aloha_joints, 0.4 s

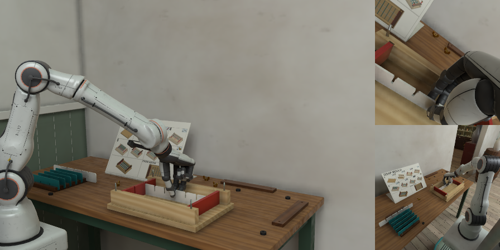R joints 47 10 115 41 44 -95, 524 -314 64, 7 1 -100, 100 -1 7, 7, tips 20 53 177, 33 81 178, 9 82 177, -14 60 80, -31 59 73. Torso joints 400. Base. Camera -674 -1200 558, 81 56 -16, 56 -83 -2
[0.824, 0.166, 2.000, 0.712, 0.765, -1.660, 0.05, 0.020, 0.053, 0.177, 0.033, 0.081, 0.178, 0.009, 0.082, 0.177, -0.014, 0.060, 0.080, -0.031, 0.059, 0.073, 0.400, 0.000, 0.000, 0.000]

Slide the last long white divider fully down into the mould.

[0.822, 0.158, 1.993, 0.694, 0.774, -1.642, 0.11, 0.021, 0.049, 0.177, 0.034, 0.085, 0.178, 0.009, 0.084, 0.177, -0.014, 0.058, 0.090, -0.031, 0.057, 0.082, 0.400, 0.000, 0.000, 0.000]
